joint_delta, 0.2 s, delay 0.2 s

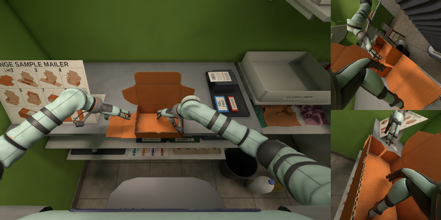R joints 33 23 -50 90 59 -64 14, 428 -6 910, 0 0 -100, 54 84 0, 81, tips 13 -10 103, 17 89 104, 3 89 105. L joints 23 50 -33 99 100 -70 -45, 424 216 955, 21 1 -98, -5 100 0, 81, tips 13 11 103, 18 -89 104, 4 -90 105. Torso joints 405. Base. Head 0 54. Camera 71 1 1526, 57 0 -82, 0 -100 0

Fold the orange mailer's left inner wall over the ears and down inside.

R500500500500501500500500t500500500i500499500m500500500 L488455488430480526427500t500499500i500500500m500499500 B500500500
